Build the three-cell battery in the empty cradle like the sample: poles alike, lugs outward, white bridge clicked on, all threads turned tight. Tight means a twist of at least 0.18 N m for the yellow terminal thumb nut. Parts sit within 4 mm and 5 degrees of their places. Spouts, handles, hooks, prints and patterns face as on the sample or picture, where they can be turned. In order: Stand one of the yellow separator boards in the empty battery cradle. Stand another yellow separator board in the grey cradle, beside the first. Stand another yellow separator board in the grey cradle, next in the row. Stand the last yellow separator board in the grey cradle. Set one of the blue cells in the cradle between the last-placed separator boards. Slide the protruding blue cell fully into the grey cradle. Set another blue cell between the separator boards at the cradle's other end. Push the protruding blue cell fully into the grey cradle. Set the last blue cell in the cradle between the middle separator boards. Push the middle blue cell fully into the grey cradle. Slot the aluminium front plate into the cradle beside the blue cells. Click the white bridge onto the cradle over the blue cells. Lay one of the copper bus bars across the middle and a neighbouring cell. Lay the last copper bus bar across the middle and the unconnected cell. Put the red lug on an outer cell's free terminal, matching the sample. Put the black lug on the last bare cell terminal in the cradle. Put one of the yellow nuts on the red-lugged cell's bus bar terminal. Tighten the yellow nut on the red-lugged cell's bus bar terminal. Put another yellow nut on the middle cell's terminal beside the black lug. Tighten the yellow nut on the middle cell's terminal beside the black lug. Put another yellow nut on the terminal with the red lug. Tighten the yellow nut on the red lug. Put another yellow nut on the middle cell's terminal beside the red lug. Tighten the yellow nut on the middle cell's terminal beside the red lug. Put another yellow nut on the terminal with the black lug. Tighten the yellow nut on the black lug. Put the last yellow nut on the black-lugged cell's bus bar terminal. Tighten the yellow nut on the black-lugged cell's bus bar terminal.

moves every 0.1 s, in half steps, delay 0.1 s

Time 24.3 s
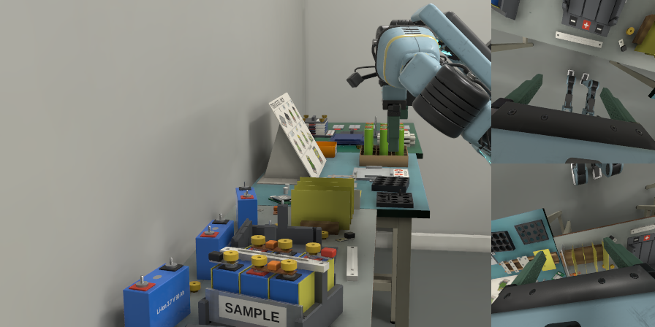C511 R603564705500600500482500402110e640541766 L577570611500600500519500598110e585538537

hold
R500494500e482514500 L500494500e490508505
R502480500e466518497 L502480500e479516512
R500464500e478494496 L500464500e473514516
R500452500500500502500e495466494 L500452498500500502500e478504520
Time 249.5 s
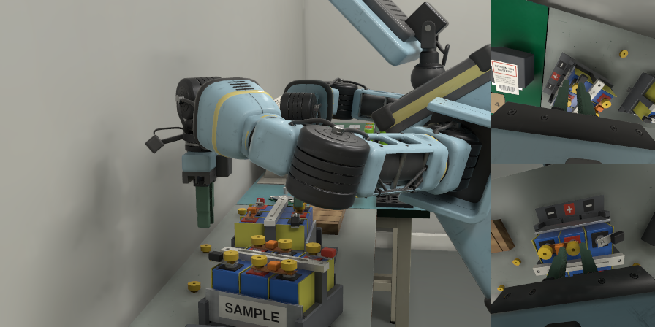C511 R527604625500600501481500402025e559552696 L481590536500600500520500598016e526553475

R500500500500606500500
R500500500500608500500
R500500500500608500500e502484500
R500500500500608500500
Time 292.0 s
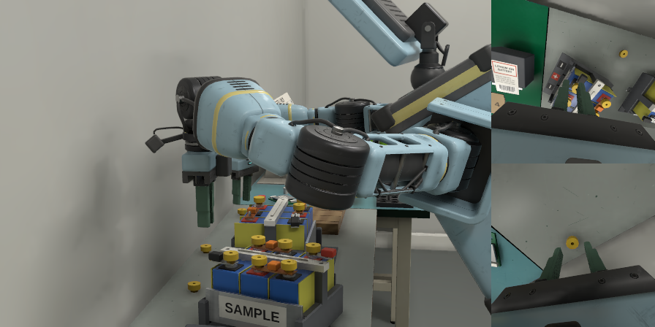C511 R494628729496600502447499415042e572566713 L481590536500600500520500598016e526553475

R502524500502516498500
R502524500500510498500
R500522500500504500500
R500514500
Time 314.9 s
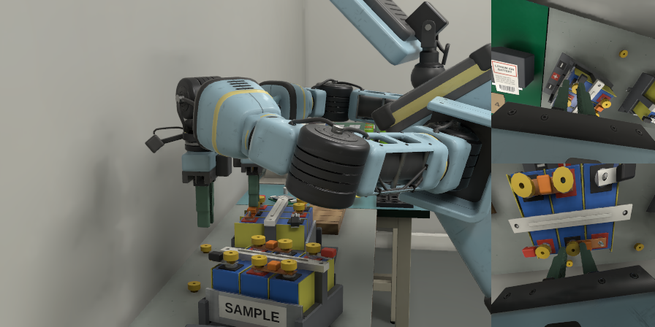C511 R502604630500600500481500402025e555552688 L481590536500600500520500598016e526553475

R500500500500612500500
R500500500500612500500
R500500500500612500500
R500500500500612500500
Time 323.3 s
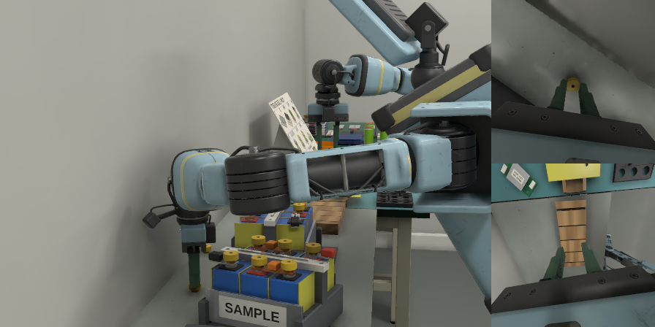C511 R555590722500600500600500495032e631547735 L472634582500600500490500600024e503566511

L509490505500496500500e500488500
L517478511500494500500
L530462519500490500500
L543452526500486500500
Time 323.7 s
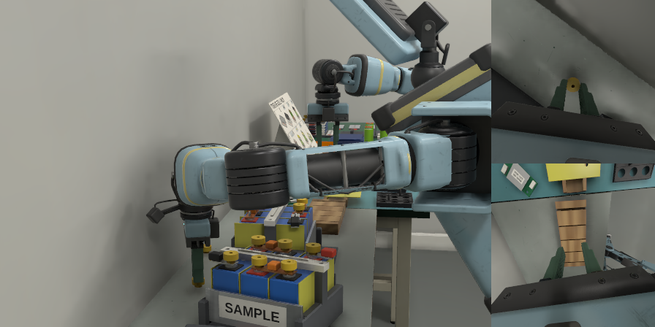C511 R555590722500600500600500495032e631547735 L475631583500600500487500599024e503564511

L555440531500482500500
L559432533500478498500
L561428535500478498500e497462514
L562428537500478500500e496456524
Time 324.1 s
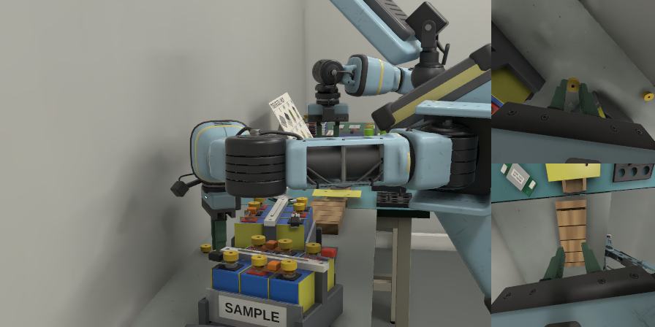C511 R555590722500600500600500495032e631547735 L486618590500600500473500596024e503560513

L564428536500478500500
L564432536500478498500
L566438540500476498500
L572450544500474500500
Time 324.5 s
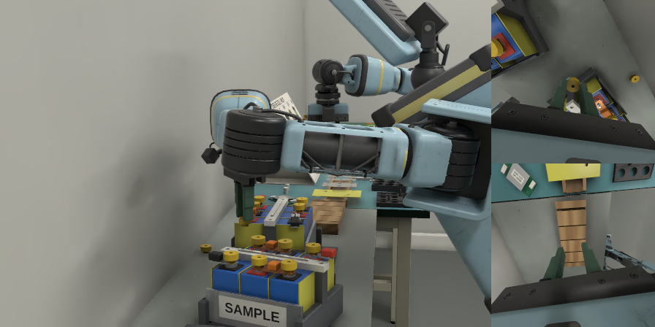C511 R555590722500600500600500495032e631547735 L500603598500600500457500590024e502551519

L581472547500472500500
L583490547500470500500
L574506543502472498500e501482554
L562512539502478498500e500490546
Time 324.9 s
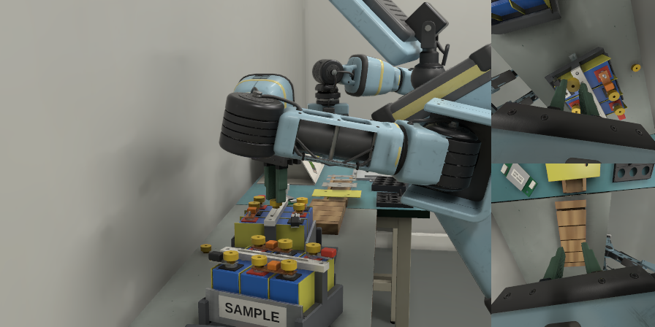C511 R555590722500600500600500495032e631547735 L517597607500600500440500580024e502546530

L545514526500484500500
L528512516500490500500
L513508507
L504502504
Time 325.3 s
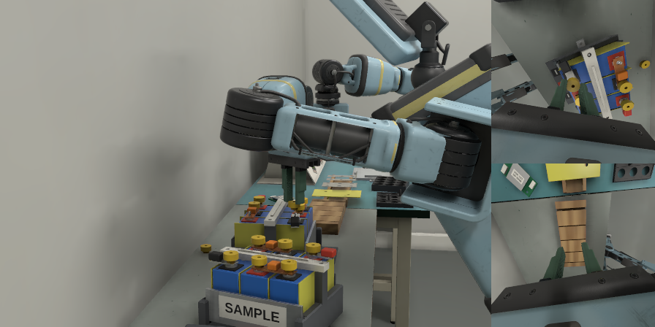C511 R555590722500600500600500495032e631547735 L526600612500600500432500573024e502544538

hold
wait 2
L500506496
L499514494500498500500
L500516496
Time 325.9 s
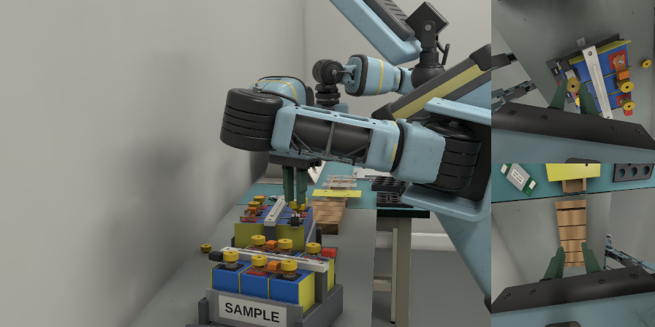C511 R555590722500600500600500495032e631547735 L526601612500600500432500573024e502545538

L500516498
L500518500
L500522500
L500524500
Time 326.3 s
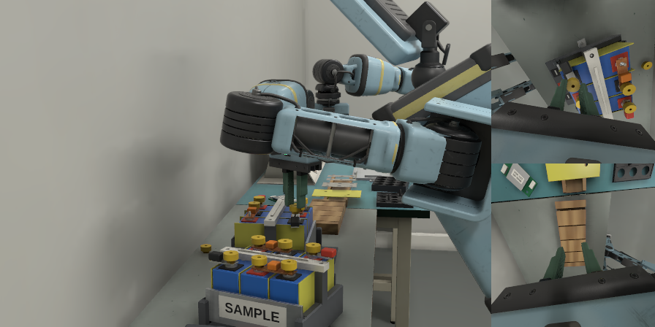C511 R555589722500600500600500495032e631547735 L526602612500600501431500572024e501546537

hold
L500522500
hold
hold
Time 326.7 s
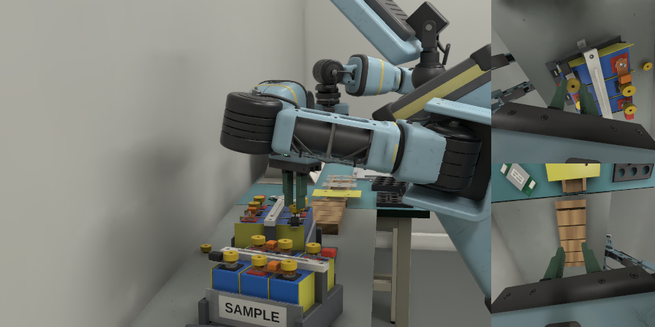C511 R555590722500600500600500495032e631547735 L526602612500600500431500572024e501546537

L502510502
L502500502
L502490502
L502484502
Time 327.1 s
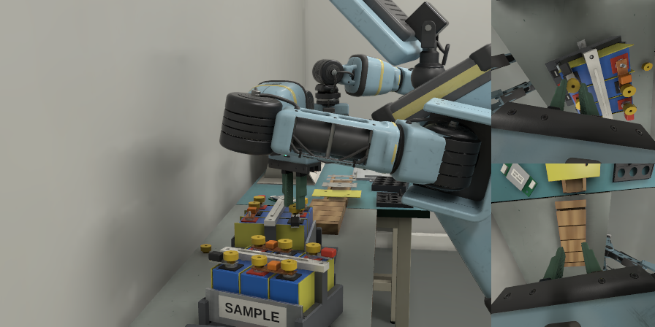C511 R555590722500600500600500495032e631547735 L526603612500600500431500572024e501546537

L502486500
hold
L498498500
hold
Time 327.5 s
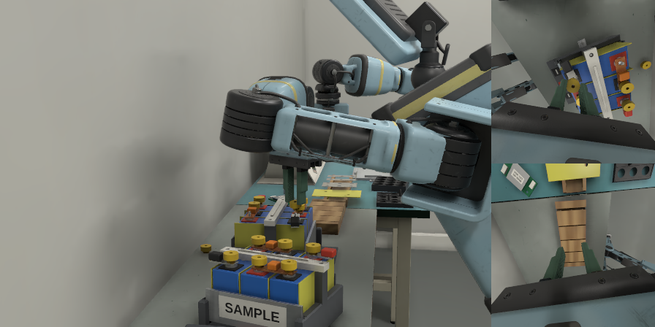C511 R555589722500600500600500495032e631547735 L526600612500600500431500572024e502545538

hold
hold
L500502500498500504500
L500502500495500507500
L502502500495500507500
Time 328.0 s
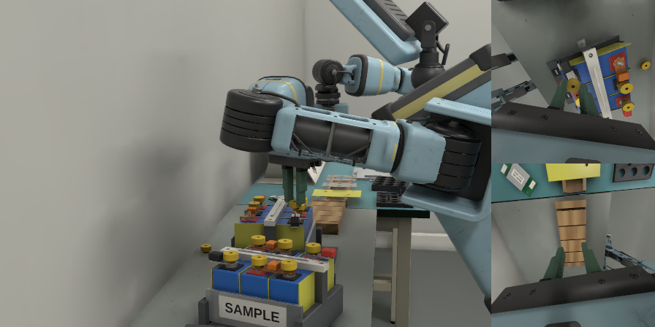C511 R555590722500600500600500495032e631547735 L526600612499600500431500572024e502545538

L500502500494500505500
L500504500492500505500
L500504500493500507500
L502504500495500507500
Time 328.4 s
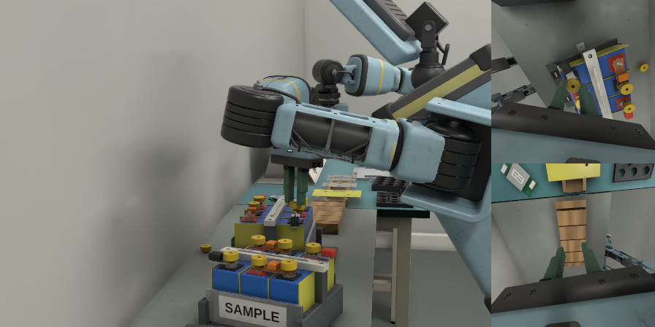C511 R555590722500600500600500495032e631547735 L526601612495600495431500572024e502543541

L502502500495500507500
L500502500495500507500
L500504502494500505500
L500508502494500503500
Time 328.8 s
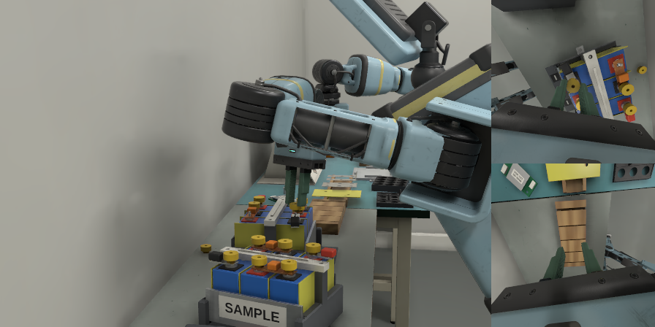C511 R555590722500600500600500495032e631547735 L526601612490599491431500572024e503542544

L500514500
L500516500e500500502
L500516500
L500508500
